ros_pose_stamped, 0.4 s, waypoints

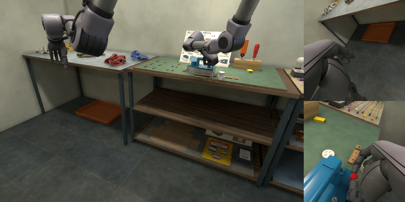R 440 -451 864, 23 -26 -94, -80 -60 -3, 3, tips 15 32 108, 22 58 110, 5 43 68, -11 41 61, -27 38 55. L 593 425 930, 0 0 -100, -100 0 0, 96, tips 15 12 123, 26 -105 124, 5 -106 125, -16 -106 122, -40 -102 103. Base. Camera -384 433 1141, 80 -42 -43, -47 -88 1
right_pose: {position: {x: 0.4400, y: -0.4507, z: 0.8643}, orientation: {x: 0.880, y: -0.442, z: 0.162, w: 0.065}}
right_gripper: {position: 0.0034}
right_thumb: {thumb_x: 0.0152, thumb_y: 0.0323, thumb_z: 0.1084}
right_index: {index_x: 0.0218, index_y: 0.0578, index_z: 0.1096}
right_middle: {middle_x: 0.0050, middle_y: 0.0434, middle_z: 0.0683}
right_ring: {ring_x: -0.0115, ring_y: 0.0410, ring_z: 0.0609}
right_little: {little_x: -0.0273, little_y: 0.0382, little_z: 0.0547}
left_pose: {position: {x: 0.5927, y: 0.4249, z: 0.9302}, orientation: {x: -0.707, y: 0.707, z: 0.000, w: 0.001}}
left_gripper: {position: 0.0960}
left_thumb: {thumb_x: 0.0150, thumb_y: 0.0120, thumb_z: 0.1231}
left_index: {index_x: 0.0259, index_y: -0.1054, index_z: 0.1244}
left_middle: {middle_x: 0.0050, middle_y: -0.1062, middle_z: 0.1253}
left_ring: {ring_x: -0.0161, ring_y: -0.1063, ring_z: 0.1217}
left_little: {little_x: -0.0397, little_y: -0.1020, little_z: 0.1032}
base: {forward: 0.0000, left: 0.0000, turn_left: 0.000}

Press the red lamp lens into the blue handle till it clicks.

right_pose: {position: {x: 0.4984, y: -0.4146, z: 0.8578}, orientation: {x: 0.880, y: -0.441, z: 0.163, w: 0.064}}
right_gripper: {position: 0.0000}
right_thumb: {thumb_x: 0.0160, thumb_y: 0.0348, thumb_z: 0.1076}
right_index: {index_x: 0.0219, index_y: 0.0556, index_z: 0.1087}
right_middle: {middle_x: 0.0050, middle_y: 0.0434, middle_z: 0.0682}
right_ring: {ring_x: -0.0113, ring_y: 0.0406, ring_z: 0.0615}
right_little: {little_x: -0.0270, little_y: 0.0385, little_z: 0.0554}
left_pose: {position: {x: 0.5925, y: 0.4246, z: 0.9300}, orientation: {x: -0.707, y: 0.707, z: 0.000, w: 0.000}}
